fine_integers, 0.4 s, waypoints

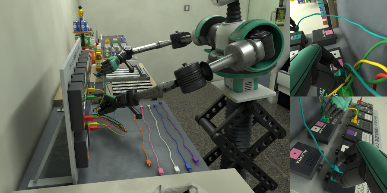R 636 -324 968, 91 1 -41, -1 100 1, 4, tips 15 34 124, 16 61 125, 7 45 63, -10 43 56, -22 42 51. L 652 -89 832, 86 -6 -51, 3 100 -6, 4, tips 15 -33 125, 16 -59 126, 7 -45 63, -10 -43 57, -22 -42 51. Base. Camera 626 1168 1336, -15 -93 -32, -99 16 -1
63596,-32412,96750,13,19904,137,375,1504,3397,12351,1563,6055,12467,676,4489,6271,-1037,4316,5552,-2181,4175,5068,65243,-8855,83154,-4,21079,-808,384,1508,-3306,12467,1606,-5916,12556,661,-4463,6296,-979,-4255,5653,-2177,-4185,5086,0,0,0

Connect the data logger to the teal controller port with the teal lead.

63650,-32417,96710,12,19912,138,0,1551,4075,12141,1711,5322,12212,670,4446,6349,-1062,4350,5532,-2135,4171,5063,65836,-8624,83475,-24,21039,-789,4,1636,-5100,11909,1816,-4318,12007,659,-4467,6316,-979,-4354,5550,-2132,-4178,5147,-4,0,1
